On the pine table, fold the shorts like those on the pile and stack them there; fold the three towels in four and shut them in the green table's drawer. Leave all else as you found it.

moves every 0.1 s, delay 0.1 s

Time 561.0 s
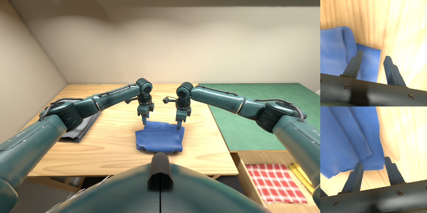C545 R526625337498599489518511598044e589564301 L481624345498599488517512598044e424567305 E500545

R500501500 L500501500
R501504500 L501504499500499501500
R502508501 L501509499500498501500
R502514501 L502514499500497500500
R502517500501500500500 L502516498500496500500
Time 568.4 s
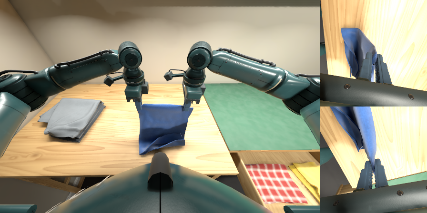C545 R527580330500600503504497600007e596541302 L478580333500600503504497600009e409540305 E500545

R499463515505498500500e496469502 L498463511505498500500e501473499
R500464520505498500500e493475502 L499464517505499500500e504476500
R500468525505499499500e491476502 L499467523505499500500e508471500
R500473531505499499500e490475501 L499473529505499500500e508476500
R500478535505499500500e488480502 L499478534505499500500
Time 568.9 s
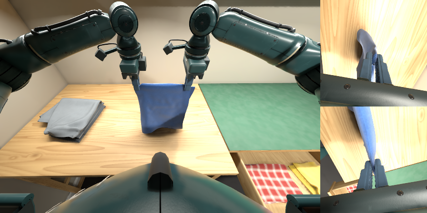C545 R527562343500599511501489599007e591526304 L478561343500599512501488599009e412526305 E500545

R501485538505500500500 L499485538504500500500
R502491538504500500500 L499491539504500500500
R501496529 L500495530
R501499519502500499500 L499498519502500501500
R501501510 L499500509
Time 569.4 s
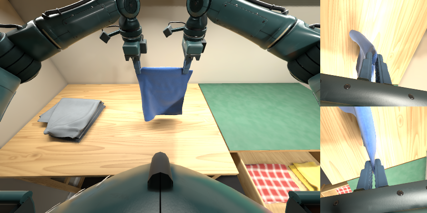C545 R527557359500599516501484599007e584523306 L478556360500599517501483599009e420523307 E500545

hold
R501501501501500500500
L499501501
hold
R501502500
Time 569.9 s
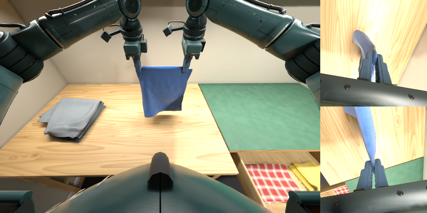C545 R527556360500599517501483599007e584523306 L478556360500598517501483598009e420523307 E500545

hold
hold
hold
hold
hold
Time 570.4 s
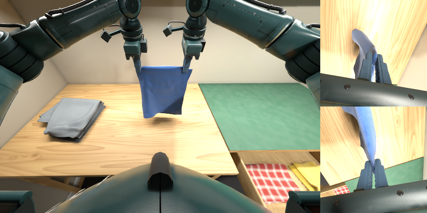C545 R527556360500599517501483599007e584523306 L478556360500598517501483598009e420523307 E500545

hold
hold
hold
hold
hold
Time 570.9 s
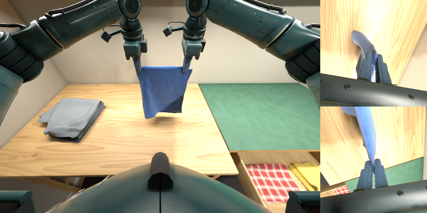C545 R527556360500599517501483599007e584523306 L478556360500598517501483598009e420523307 E500545

hold
hold
hold
hold
hold
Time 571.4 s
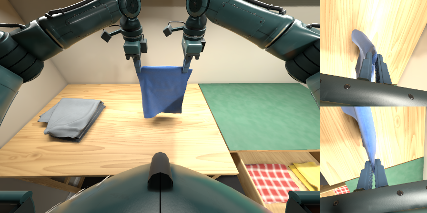C545 R527556360500599517501483599007e584523306 L478556360500598517501483598009e420523307 E500545

hold
hold
hold
hold
hold
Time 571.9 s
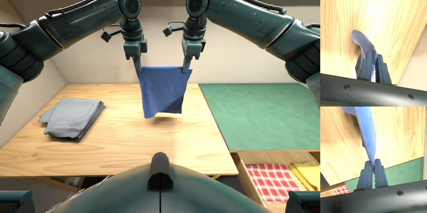C545 R527556360500599517501483599007e584523306 L478556360500598517501483598009e420523307 E500545

R501502509502500500500 L499501508502500500500
R502504518503500500500 L500503517503500500500
R502509525506500499500 L500508525506500500500
R502515527509500499500 L500514527508500500500
R501523514507500500500 L499522513506500500500
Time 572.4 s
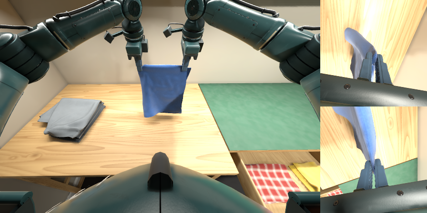C545 R527560369500597525500475597007e582525307 L479559370501597525501475597009e423525308 E500545

R501528496 L499528496e487511498
R501525481 L499525481
R501520473e518507494 L499519472
R501518469499501499500e517504493 L499517468499500501500
R500517467 L498517467498500501500
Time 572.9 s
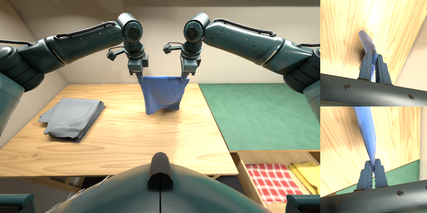C545 R527571359500596527500473596007e590530305 L478570360500596527501473596009e414530307 E500545

R500518468499500500500 L498517468498500500500
R500518469498500500500 L499518468498500500500
R500519469 L499519469498500500500
R500520469498500500500 L499519469498500500500
R500520470498500500500 L499520470497500500500
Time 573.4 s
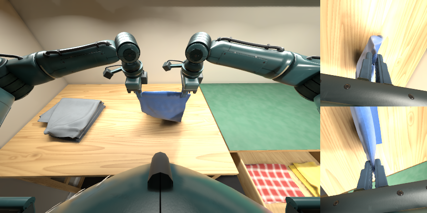C545 R526581342500597525500475597007e596534302 L478580343500597525500475597009e407535304 E500545

R500521471498500500500 L499521470e493505496
R500522471497500500500 L499522470497500500500e492507496
R500523470 L499522470497500500500e494510497
R499523470497500500500 L499522470497500500500
R500522470496500499500 L499522470497500500500
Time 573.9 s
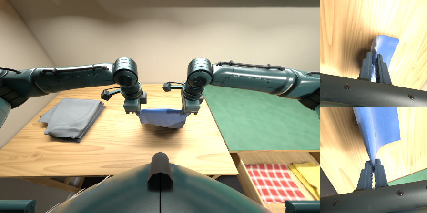C545 R526593326500598520500480598007e600540300 L477592326500598520500480598009e403540301 E500545

R500521471496500499500 L499520470497500500500
R500520471496500500500 L499519471496500500500
R500514478497500500500 L499514478496500501500
R500508486498500500500 L499508486
R500504493 L500503493
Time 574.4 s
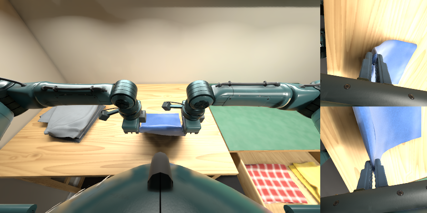C545 R526601313500599516500484599007e601545299 L477600314500599515500485599009e402545300 E500545

hold
hold
hold
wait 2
R500495504 L500495505
R500490510e498489502 L500490510
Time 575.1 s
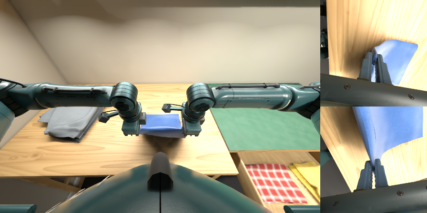C545 R526601313500599515500485599007e601545299 L477600314500599515500485599009e402545301 E500545

R500484515e498488502 L500484516501500499500
R500479519500501500500e498489502 L500479520
R501478521501501500500 L500477522501501500500
R501478522 L500479522502501500500
R501477523501500500500 L501478522502500500500
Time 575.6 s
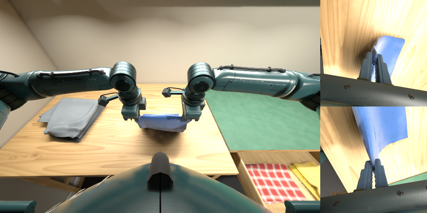C545 R526589324500599516501484599007e600538300 L477588324501599517501483599009e403539301 E500545

R501478522502500499500 L500478523502500500500
R501479522 L500478523502500500500
R500479523501500500500 L500479523502500500500e507487503
R501479524502500500500 L500480524502500500500e507488503
R501481525503500500500 L501481525502500500500e507490503
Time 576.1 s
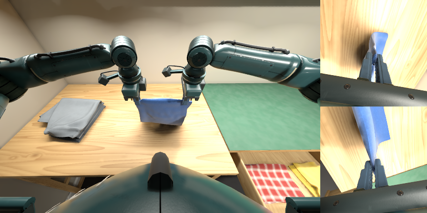C545 R526578337500598519501481598007e597533302 L478577337501598520501480598009e406533303 E500545

R501483526503500500500 L500483526503500500500e508490503
R501484525 L500484526503500500500
R501488519502500500500 L500489519503500500500
R501494512 L500493512
R501498506 L500497506
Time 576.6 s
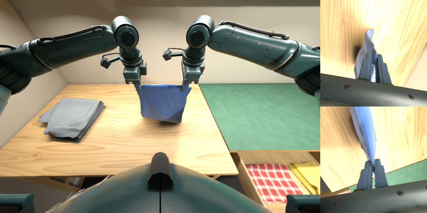C545 R527571348500597522501478597007e593530303 L478569349501597523501477597009e410529304 E500545

R500499502
hold
hold
hold
hold
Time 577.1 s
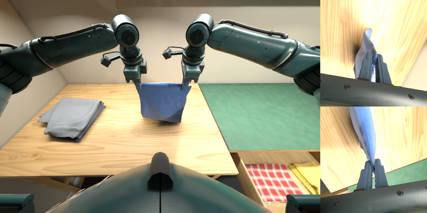C545 R526570349500597523501477597007e593530303 L478569349501597524501476597009e410529305 E500545

hold
hold
hold
hold
hold
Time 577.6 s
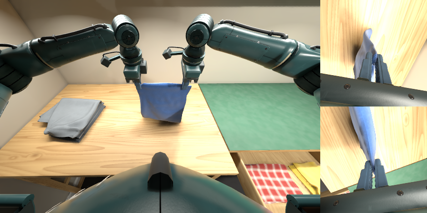C545 R526570349500597523501477597007e593530303 L478569349501597524501476597009e410529305 E500545

hold
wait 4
R501498495501500500500 L500498495500500501500
R500496489502500499500 L500496489
R500496482 L499495482
R500497477500500500500 L499497476
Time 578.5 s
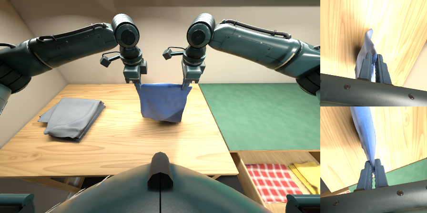C545 R526569345501597524501476597007e594529302 L478568346500597524501476597009e409529304 E500545

R500498474499500500500 L499498474499499500500
R499499475498500500500 L499499475497499501500
R500500481498500500500e504496497 L499500481
R500501488 L500500488
L500500495499500500500
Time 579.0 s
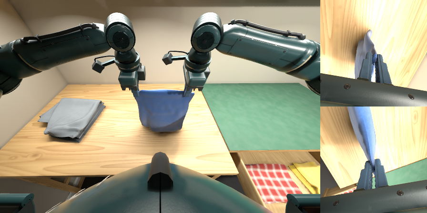C545 R526569333500598522501478598007e597528301 L478568334499598522500478598009e406529302 E500545

R500500499 L500500499
hold
hold
hold
hold
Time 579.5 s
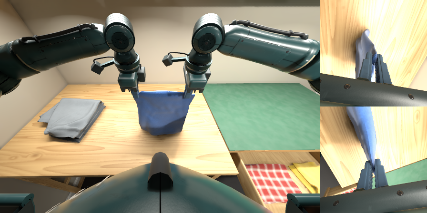C545 R526569332500598522501478598007e597528301 L478568333499598521500479598009e406529303 E500545

hold
hold
hold
hold
hold
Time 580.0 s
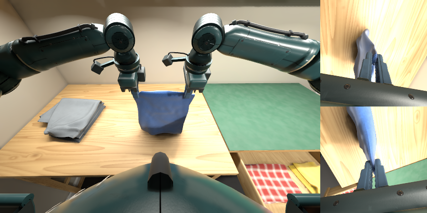C545 R526569333500598522501478598007e597528301 L478568333499598521500479598009e406529303 E500545

hold
hold
hold
hold
hold
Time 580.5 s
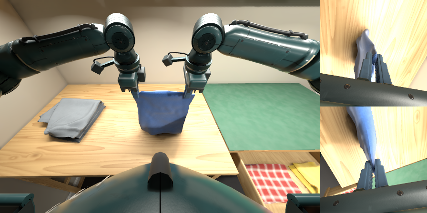C545 R526569333500598522501478598007e597528301 L478568333499598521500479598009e406529303 E500545

hold
hold
R500503496 L500503496501501499500
R500507492501500500500 L500507491502501499500
R500511486502500500500 L499510486502500500500
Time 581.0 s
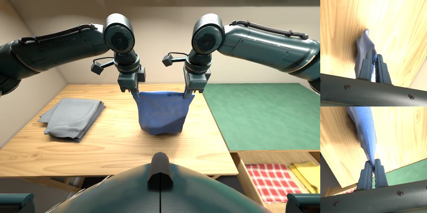C545 R526570331500598522501478598007e598529300 L478569332500598522501478598009e405529302 E500545

R500512482502500500500 L499512482502500500500
R499511480502500500500 L500512480502500500500
R499510479 L500510478502500500500
R500510478 L499509478
R500510478501500500500 L499509478e497501498
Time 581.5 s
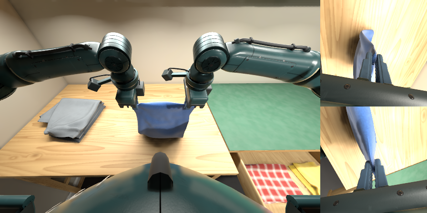C545 R526576321500597525501475597007e600532299 L477575321500597526501474597009e402532301 E500545

R499509478 L499509478e496499498
R499509478 L500509477
R500510478 L500510478
R500511478499500500500 L500511478
R499511479 L500511478499501500500
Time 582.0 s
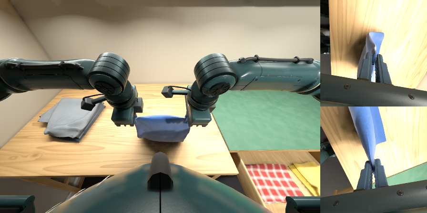C545 R526581308500597526501474597007e600534299 L477580309500597526501474597009e402533301 E500545

R499511480499500500500e497502502 L499511479
R500509485e497499501 L499509485499500500500
R500506491e498501501 L500505491
R500503496 L500502496499500500500
hold
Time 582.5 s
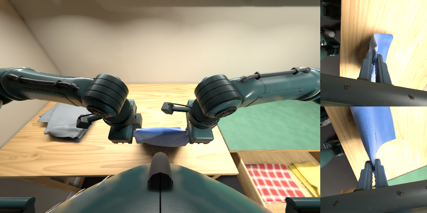C545 R525586300500597524501476597007e599534300 L477585300500597525501475597009e403535301 E500545

L500500500
hold
hold
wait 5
R500494503499500500500 L500495504
R500488508498500500500 L501488508499500500500
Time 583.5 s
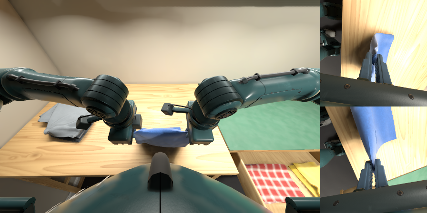C545 R525585301500597523501477597007e599534300 L477584301500597524501476597009e402534301 E500545

R500481513498500500500 L501481513497500500500
R501476515497500499500 L500477516496500500500
R501473515497500500500 L500473515497499500500
R500471513496500500500 L500472513497499500500
R501471511495500500500 L501471512496500500500
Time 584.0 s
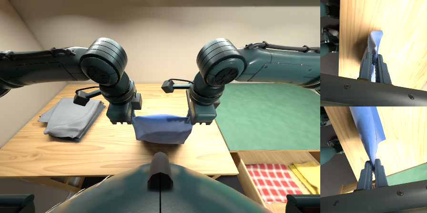C545 R526572308500598517501483598007e600528299 L477571308500598518500482598009e402529300 E500545

R500471509495500500500 L500471510495500500500e504483499
R500470508494500500500e496482499 L500470508494500500500e502476496
R500471506494500500500e496476496 L500471507494500500500e504477496
R500478504496500500500e497481496 L500478504496500500500e504486498
R500487502498500500500 L500487502498500500500
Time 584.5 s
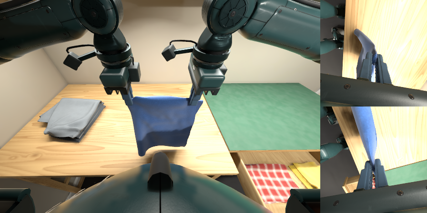C545 R526556312500600508501492600007e598519298 L477556313500600508501492600009e404519299 E500545

R500494501 L500494501
R500498500499500500500
hold
hold
hold
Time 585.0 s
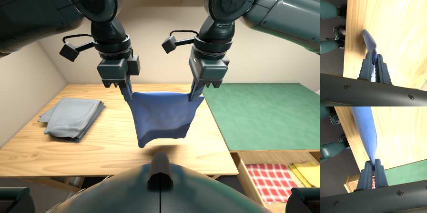C545 R526555312500600507501493600007e598518298 L477554313500600508501492600009e405518299 E500545

hold
hold
hold
B499499500
B496496500
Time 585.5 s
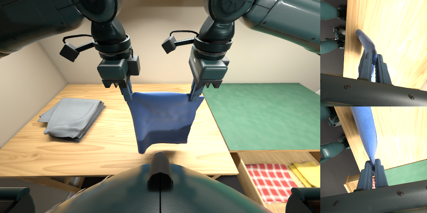C545 R526555312500600507501493600007e598518298 L477554313500600508501492600009e405518299 E500545

R501500500 B490491500
B484485501
B479479501
B474475501
B470471501
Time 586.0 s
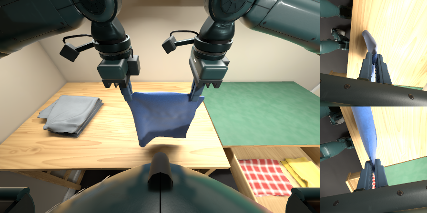C546 R526555312500600507501493600007e598518298 L477554313500600507501493600009e405518299 E500545

B467468501
B465466501
B464466501
B464466501
B466467501
